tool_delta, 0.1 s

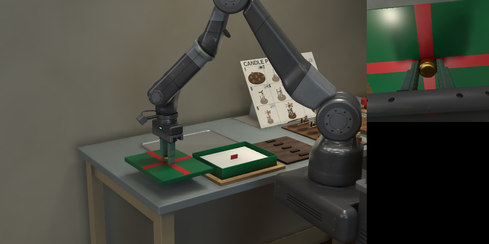R -54 607 1616, 0 100 0, -56 0 83, 29. Base. Camera 685, 0 29 96, 100 1 0

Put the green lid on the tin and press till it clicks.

R483499484500500488472 B500500500
